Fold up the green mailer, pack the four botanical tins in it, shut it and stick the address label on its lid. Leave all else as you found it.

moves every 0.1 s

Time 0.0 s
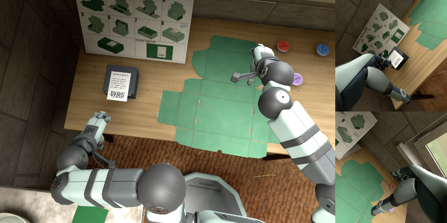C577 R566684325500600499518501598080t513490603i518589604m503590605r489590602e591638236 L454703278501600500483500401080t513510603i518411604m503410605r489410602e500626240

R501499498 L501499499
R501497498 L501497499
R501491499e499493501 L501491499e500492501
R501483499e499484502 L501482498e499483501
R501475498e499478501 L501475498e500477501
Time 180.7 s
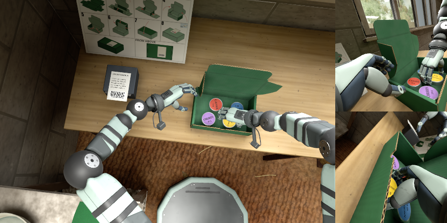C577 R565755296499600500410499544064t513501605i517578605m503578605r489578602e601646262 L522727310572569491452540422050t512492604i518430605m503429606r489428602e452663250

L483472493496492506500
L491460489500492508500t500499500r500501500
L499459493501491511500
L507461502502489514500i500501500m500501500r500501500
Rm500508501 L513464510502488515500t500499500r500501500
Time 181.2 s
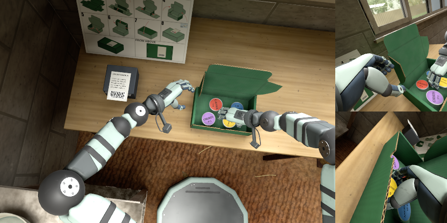C577 R565755296499600500410499544064t513501605i517578605m503578605r489578602e601646262 L520708308559581503460532414048t513491604i518430605m503430606r490430602e448643238

L517466514502488515500t500498500i500502500r500501500
Rt499508500 L518466515503488514500t500499500i500501500r500501500e529460498
L519467515503488514500t500498500i500501500m500501499r500501500e534462499
L519467515502487514500t500499500e541462499
L519468515502487514500t500498500i500501500m500501500r500501500
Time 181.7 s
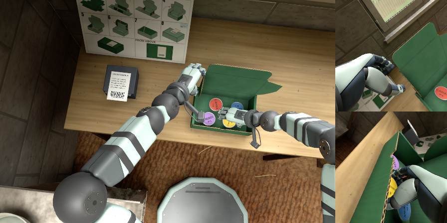C577 R565755296499600500410499544064t513501604i517578605m503578605r489578602e601646262 L528691316535592517472527408045t513489604i518432605m503432605r490431602e464622237

L520469515503487515500t500499500
L524472515503488515500t500498500i500501500r500501500
L530476514502488514500t500499500m500501500
Rt499507501 L537485512502489512500t500498500i500501500r500501500
L544493510502492509500t499500500m500501500r500501500
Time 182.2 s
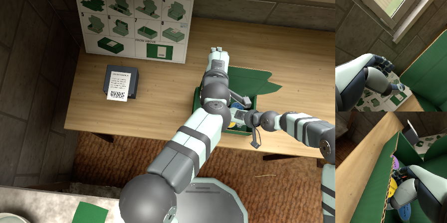C577 R565755296499600500410499544064t513501604i517578605m503578605r489578602e601646262 L540680323509597524485526405042t513488604i518433605m503432605r490432602e494609236

Rm499507502 L538499507501495506500t500501500
L519500504t500501500
hold
Rm499506501
Rt499506500
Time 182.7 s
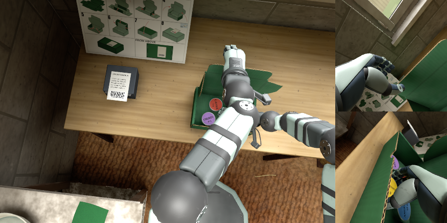C577 R565755296499600500410499544064t513502605i517578605m503578606r489578602e601646262 L550679324503597526488526404042t512488604i518433605m503433605r490432602e507610237

L500501501
Rt499506500
Rm500506501 L500502502
L499502503
hold
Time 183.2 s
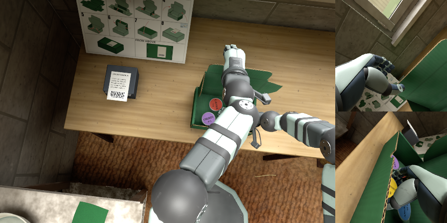C577 R565755296499600500410499544064t513501604i517578605m503578606r489578602e601646262 L550679325503597526487526404042t512488604i518433605m503433605r490432602e507610238

hold
Rt498506501
Lt500499500i500501500m500501500r500501500
L500505501t500497500r500503500
L500510501t501488498i500507499m500504499r500505500
Rm500506500 L500514500t500498500i500502500m500502500r500502500
L499514500t500498500i500501500r500503500
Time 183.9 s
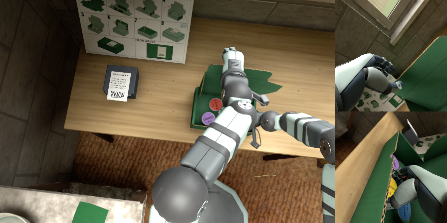C577 R565755296499600500410499544064t513501605i517578605m503578605r489578602e601646262 L550683325503597526487526404033t513482604i518437605m503436605r490436602e507611239

L499514501500501500500t501488497i500507499m500504499r500503500
L499514501t500500501i500502500m500502500
L500514500t500499501i500503501m500504501r500504500
L500514500i500501501m500504501
L500509501t500495499i500503500m500501500
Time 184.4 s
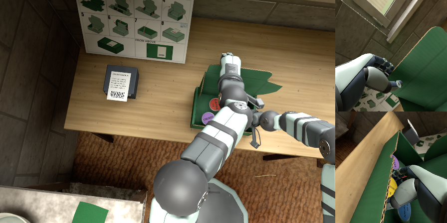C577 R565755296500600500410500544064t513501605i517578605m503578605r489578602e601646262 L550690325503597526487526404025t513479605i518441606m503441606r490441602e508613242

L500504501t499500500i500501500m500502500
hold
Rm499505501 Lt500501501i500501500r500501500
Rt498505500 Lt500496500i500505500m500504500r500505500
Rm500505502 Lt500495500i500506500m500506500
Lt500495500i500505500m500506500r500505500
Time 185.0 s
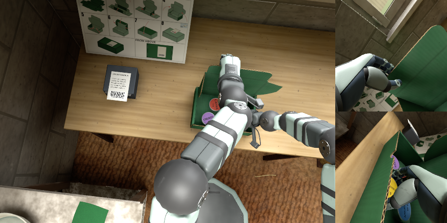C577 R565755296499600500410499544064t512501604i517578605m503578605r489578602e601646262 L550691325503597526487526404017t513475605i518446606m503445606r490445602e508614242

Lt500495500i500506500m500506500r500505500
Lt500495500i500506500m500506500r500505500
Lt500495500i500506500m500506500r500505500
Lt500495500i500507500m500506500r500505500
Rt498506501m500506501 L499501500t500495500m500506500r500505500
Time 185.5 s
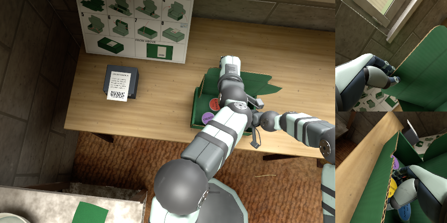C577 R565755296499600500410499544064t513501604i517578605m503578605r489578602e601646262 L550691325503597526487526404002t513469605i518454606m503454606r490453602e508614242

L498502493505500499500m500504499r500505500
L497503485511500498500t501486494i499509496m500504497r500507500
L496506479515500498500t504470484i498518491m501508495r500505498
L496510479516500498500t507459471i497524485m501512492r501508496
L496513481516499498500t507461473r502509495
